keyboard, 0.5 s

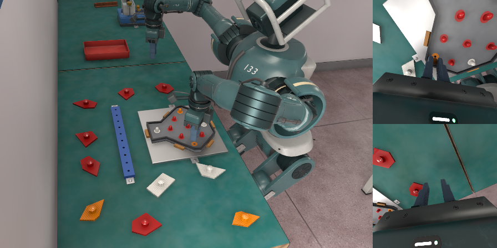R -86 654 1220, 0 100 0, 6 0 100, 30. L 86 703 777, -1 100 -1, 40 1 92, 11. Base. Camera 762, 5 64 76, 100 -8 0

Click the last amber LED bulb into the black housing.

L> d3 f8 w1 x11
